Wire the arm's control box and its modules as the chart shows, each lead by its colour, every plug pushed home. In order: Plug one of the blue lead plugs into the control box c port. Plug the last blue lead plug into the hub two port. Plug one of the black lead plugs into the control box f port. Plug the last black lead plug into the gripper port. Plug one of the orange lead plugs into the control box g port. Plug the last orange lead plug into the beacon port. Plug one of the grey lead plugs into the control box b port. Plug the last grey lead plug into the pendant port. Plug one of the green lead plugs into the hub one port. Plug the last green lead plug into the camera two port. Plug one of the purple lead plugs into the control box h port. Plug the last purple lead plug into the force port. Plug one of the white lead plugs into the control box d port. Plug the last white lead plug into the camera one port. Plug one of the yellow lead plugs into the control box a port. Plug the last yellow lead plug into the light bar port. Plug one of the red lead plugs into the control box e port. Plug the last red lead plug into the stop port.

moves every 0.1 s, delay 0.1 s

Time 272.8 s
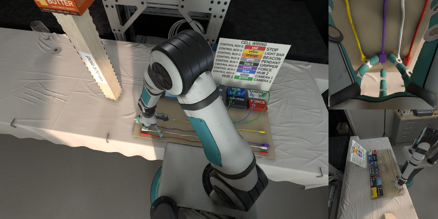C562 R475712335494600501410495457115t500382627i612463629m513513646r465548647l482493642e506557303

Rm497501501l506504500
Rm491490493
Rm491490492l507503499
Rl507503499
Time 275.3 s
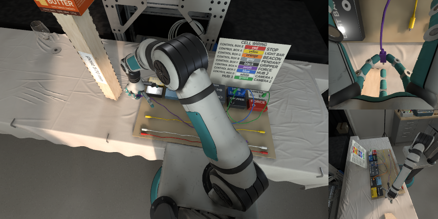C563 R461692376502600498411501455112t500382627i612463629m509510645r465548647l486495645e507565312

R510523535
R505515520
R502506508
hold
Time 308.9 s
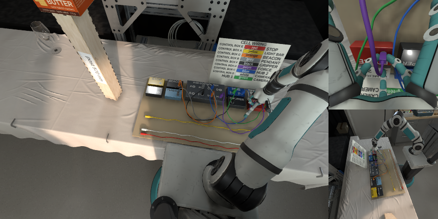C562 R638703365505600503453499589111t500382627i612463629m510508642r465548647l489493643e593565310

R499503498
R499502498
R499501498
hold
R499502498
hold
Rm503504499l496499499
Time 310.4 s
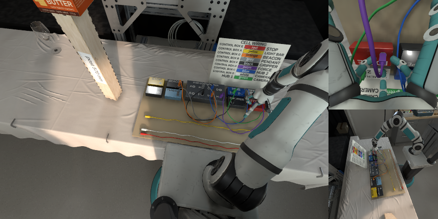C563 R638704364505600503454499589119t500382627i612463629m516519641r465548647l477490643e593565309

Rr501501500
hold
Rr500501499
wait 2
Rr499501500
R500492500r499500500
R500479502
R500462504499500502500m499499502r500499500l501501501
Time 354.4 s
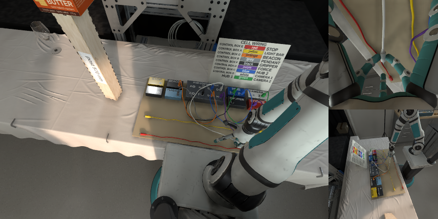C562 R597705307503600492600498507122t500382627i612463629m508509645r455561649l489494645e579544292

Rr510487501
Rr510487501
Rr509487500
Rr509488499
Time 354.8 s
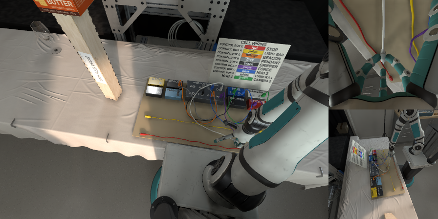C562 R597705307503600492600498507110t500382627i612463629m508509645r465548651l489494645e579544292

hold
hold
R507490505501498500500
R515480512501497501500
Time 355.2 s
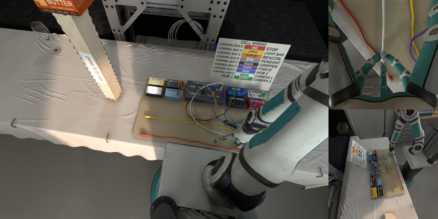C562 R597705307503600492600498507101t500382627i612463629m508509645r474536650l489494645e579544292

R527472521501496501500
R536470528501494501500
R543474533502493501500
R546482535502492501500
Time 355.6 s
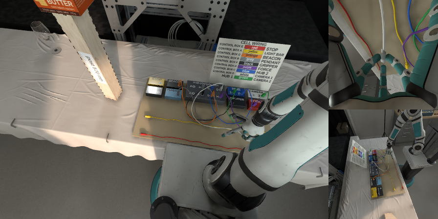C562 R610693318502600494599499515101t500382627i612463629m508509645r474536650l489494645e578540286

R548488536502492501500
R549491536502492501500
R549491536502492501500
R549491535502492501500
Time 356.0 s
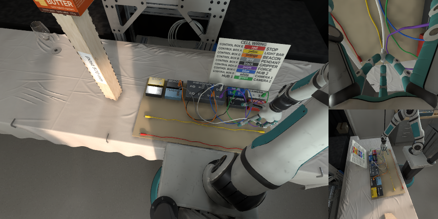C562 R628688331501600497597500526101t500382627i612463629m508509645r474536650l489494645e584544290

R549491536502492501500
R549492536502492501500
R548495536502493501500
R544502535502493501500
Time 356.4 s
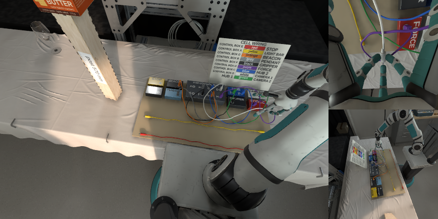C562 R651685349498600499592502538101t500382627i612463629m508509645r474536650l489494645e597558298

R529522529501494501500
R512540520501497500500
R500540512
R497529506
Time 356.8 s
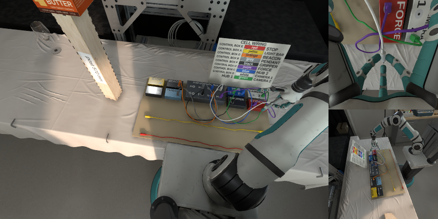C563 R661694359496600500589504545101t500382627i611463629m508509645r474536650l489494645e603570304

R497517501
R499511499
R500507499r502496498
R500507499m497495497l505501497
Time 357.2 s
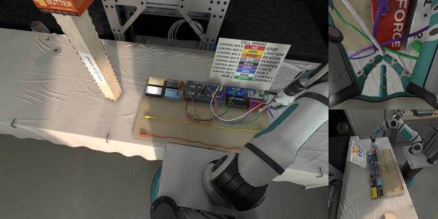C563 R661703361497600501589502545098t500382627i612463629m505506643r474536650l492498643e605575307

R499507499r502496498
R498507499
R497506499m498495497r501499499l506499497
R496505499m499495497
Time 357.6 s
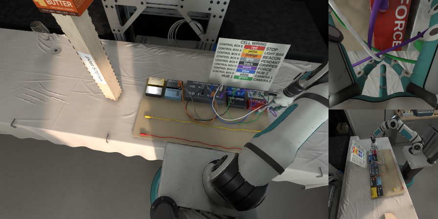C562 R662706361497600501590502544094t500382627i612463629m503507643r476532647l491500643e606578307

Rm499494497l505498498
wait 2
R496500499
hold
Rr504495501
hold
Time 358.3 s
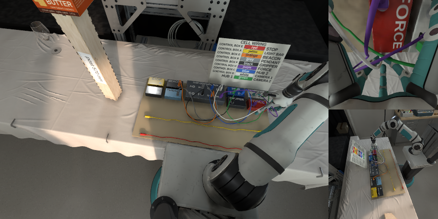C563 R662707361497600501590502544094t500382627i612463629m503507643r477531647l490499644e606578308

Rr504495501
Rr504495501
Rr504495501
Rr504495501
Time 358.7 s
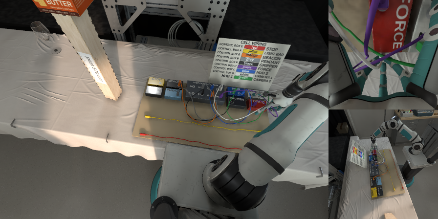C563 R662707361497600501590502544089t500382627i612463629m503507643r481526648l490499644e606578308

Rr505493499
hold
hold
hold
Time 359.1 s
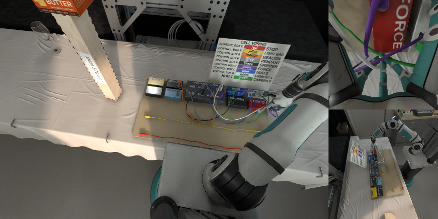C563 R662707361497600501590502544083t500382627i612463629m503507643r487518648l490499644e606578308

Rm504505500r503495498l494498500
Rr503495499
Rm504505500l494498500
Rm505505500l494497500
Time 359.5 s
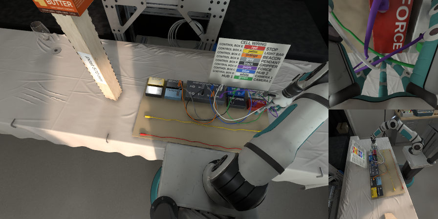C563 R661707361497600501590503544083t500382627i612463629m506512643r490514647l486498643e606578308

Rm504505500l494497500
Rm505506502l495497501
Rm503503502
Rl499499501
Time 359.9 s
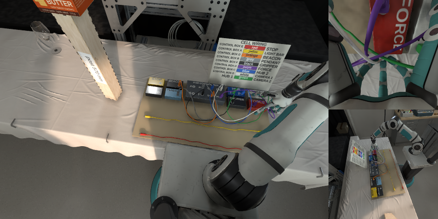C563 R661707361497600501590503544087t500382627i612463629m510517643r490513647l480495643e606578308

hold
hold
hold
Rm500499501l501500501
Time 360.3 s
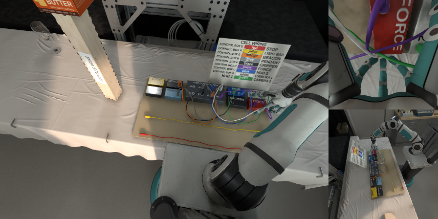C563 R661707361497600501590503544088t500382627i612463629m512518644r490513647l479494644e606578308

R499498499m500499502l501500502
hold
Rm500499501l501499501
hold
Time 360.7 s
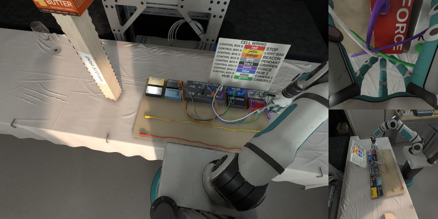C563 R661707361497600501590503544087t500382627i612463629m512517647r490513647l480494647e606578307

hold
R497500499
R495500499
R495500499
Rr501500499
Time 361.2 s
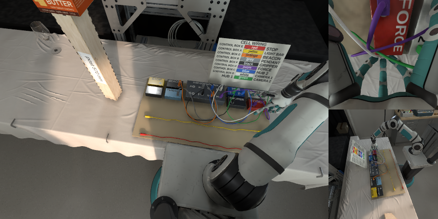C563 R660707361497600501590502544088t500382627i612463629m512517647r490514647l480493647e606577308

Rr502499498
Rr503497497
Rr503495497
R499499499r503493497
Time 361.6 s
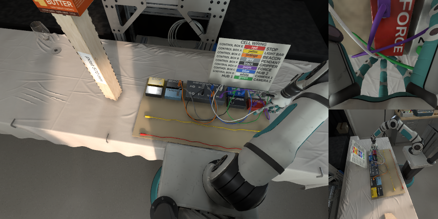C563 R660707361497600501590502544088t500382627i612463629m512517647r491515646l480493647e605577308

Rr502492498
Rr502491498
hold
Rr502492498
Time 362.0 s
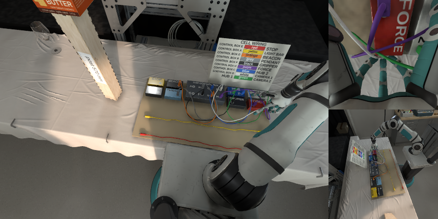C563 R660707361497600501590502544087t500382627i612463629m512517647r490513647l480493647e605577308

Rr502493497
Rr503494496
Rr503498497
Rr502500498
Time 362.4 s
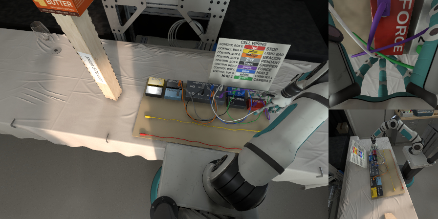C563 R660707361497600501590502544087t500382627i612463629m512517647r490512647l480493647e605577308

R498501501r502501498
R498502501r503501498
Rr503500498
Rr503498499
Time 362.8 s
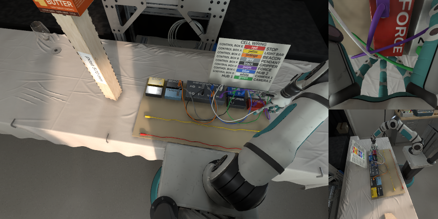C562 R660707361497600501590502544088t500382627i612463629m512517647r490515646l480493647e606578308

Rr503497500
Rr504494500
R498500500m496495500r503494500l506502500
hold
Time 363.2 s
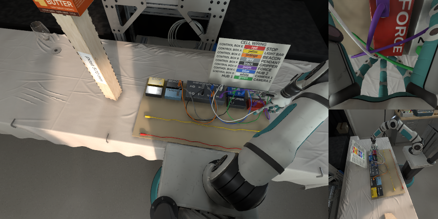C562 R660707361497600501590502544087t500382627i612463629m512517647r491513647l480494647e606578308

Rm496494500r503494498l506502500
R497502499500500501500m496494499r503495497l506502499
Rm497496500l506502499
Rr501498497l506503499
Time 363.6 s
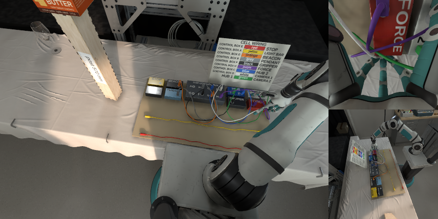C562 R660707361497600501590502545081t500382627i612463629m507510647r491513647l485495648e606578308

Rr499498498l506503499
Rm499497499r499498498l506503499
Rm498496498l507503498
Rm498495498r500496498l509503497
hold
R498502501
hold
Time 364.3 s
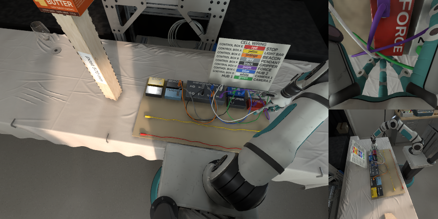C562 R660707361497600500590503544081t500382627i612463629m507509648r490513646l487496649e606578308

Rm492490492r502500501l512504493
Rm492489492r504499501l513504493
Rr506498500
Rr505499500
Rm492491493l512505494
Rr504500499
Rr503501498
hold
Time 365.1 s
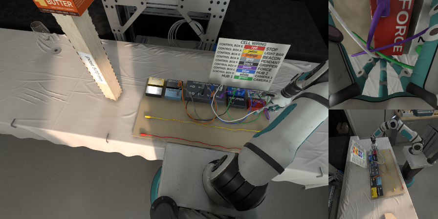C562 R660707361497600500590503544080t500382627i612463629m506508647r491513647l487495649e606578308

hold
Rr497499500
Rr496498500
Rr495497500
Rr496496500
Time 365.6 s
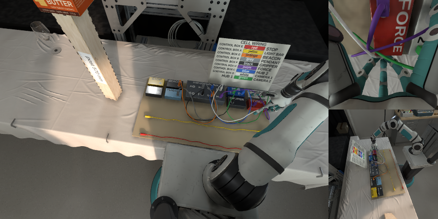C562 R660707361497600500590503544081t500382627i612463629m506508647r490514647l486495649e606578308

R499501500r498497500
R501499500r502498500
R503494500
R504487499r504502500
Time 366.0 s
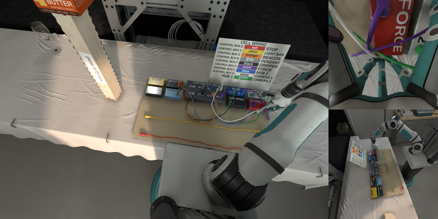C562 R660707361497600500589503545081t500382627i612463629m506508647r487511647l487495649e606578308

R505479498l511505494
R504473498
R503476499
R501487500
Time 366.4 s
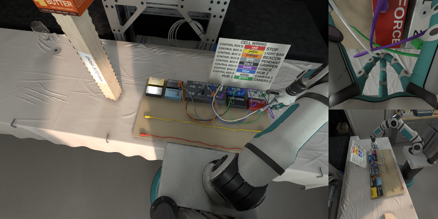C563 R662699361496600501590503544080t500382627i612463629m507507647r491513647l488494649e605574306

Rl511505494
hold
hold
R499499499
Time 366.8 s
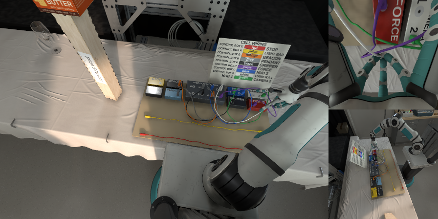C563 R663696361496600501590503544080t500382627i612463629m507507647r491513647l488494649e604573305

R500494496
R502486492
R503476485
R503468478
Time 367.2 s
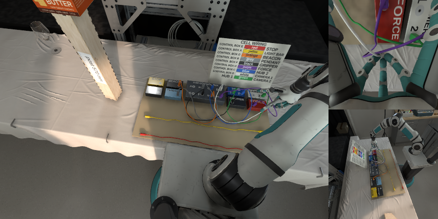C563 R663693359497600501589503545080t500382627i612463629m507507647r491513647l488494649e603569302

R500466470
R492472464500500499500
R485481461
R479488460499500499500
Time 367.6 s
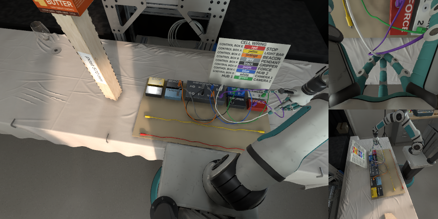C562 R662681346498600501589501545080t500382627i612463629m507507647r491513647l488494649e598556293

R477492460
R477493462499500499500
R481495468
R487496478
